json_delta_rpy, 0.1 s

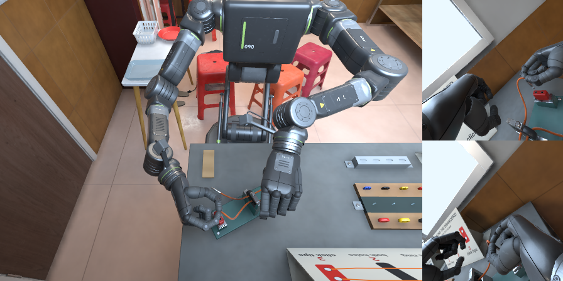R 739 -96 98, 12 99 -11, 99 -12 -1, 0, tips 17 38 107, 19 51 108, 7 44 67, -10 42 59, -21 41 54. L 729 -7 114, 47 -8 -88, -85 21 -48, 6, tips 17 -32 107, 18 -62 108, 6 -43 74, -10 -40 66, -21 -39 60. Base. Camera 903 -95 593, -60 -8 -80, -10 99 -2

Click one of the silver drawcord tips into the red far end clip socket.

{"right": {"position": {"x": -1.1, "y": 1.4, "z": -1.5}, "rotation": {"roll": 0.5, "pitch": -0.1, "yaw": 0.0}}}
